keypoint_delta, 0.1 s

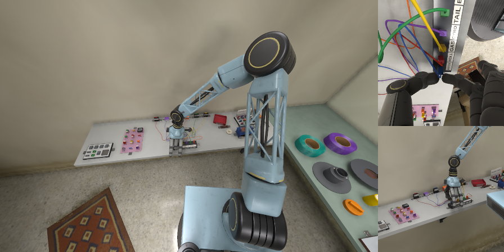R -105 776 486, -19 98 -9, 13 -6 -99, 4, tips 0 -16 159, 30 94 176, 0 12 161, -30 95 176. Camera 831, 0 77 64, 100 0 0

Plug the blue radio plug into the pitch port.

R500505500501500494499501503t500516490i500500500m500476484r500500500
